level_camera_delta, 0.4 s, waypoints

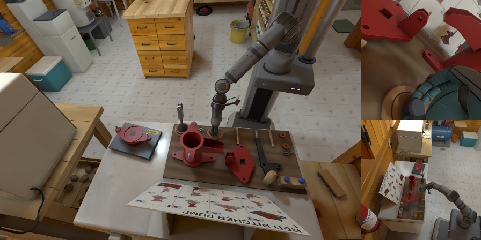R 110 692 482, 0 100 0, -40 0 -92, 23, tips 13 21 105, 20 56 105, 5 56 105. Base. Camera 722, -7 78 63, 100 9 0

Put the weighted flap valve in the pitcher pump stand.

R500493500500500500484t501513497i499496499m500493498
